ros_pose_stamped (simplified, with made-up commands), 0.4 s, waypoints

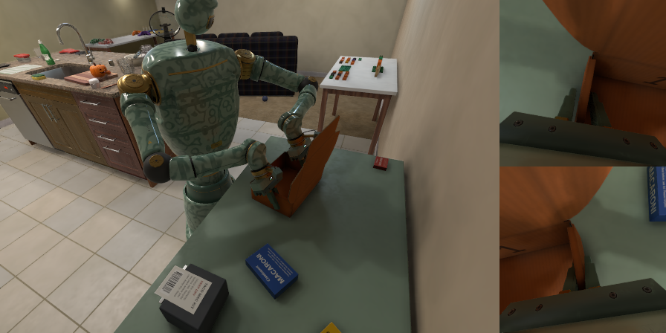R 567 -30 33, 48 10 -87, 20 -98 0, 9. L 516 209 32, 45 14 -88, 20 -98 -5, 25. Base. Camera 960 -458 638, -63 50 -60, 65 76 -5
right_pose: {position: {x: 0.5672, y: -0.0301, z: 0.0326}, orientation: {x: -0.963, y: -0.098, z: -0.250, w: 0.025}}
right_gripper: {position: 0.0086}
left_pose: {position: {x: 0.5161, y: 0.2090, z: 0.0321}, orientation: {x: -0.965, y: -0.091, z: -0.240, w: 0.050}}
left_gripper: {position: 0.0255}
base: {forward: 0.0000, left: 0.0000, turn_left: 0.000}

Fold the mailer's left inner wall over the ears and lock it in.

right_pose: {position: {x: 0.5677, y: -0.0306, z: 0.0311}, orientation: {x: -0.962, y: -0.097, z: -0.253, w: 0.023}}
right_gripper: {position: 0.0000}
left_pose: {position: {x: 0.5194, y: 0.2131, z: 0.0296}, orientation: {x: -0.956, y: -0.086, z: -0.270, w: 0.075}}
left_gripper: {position: 0.0000}
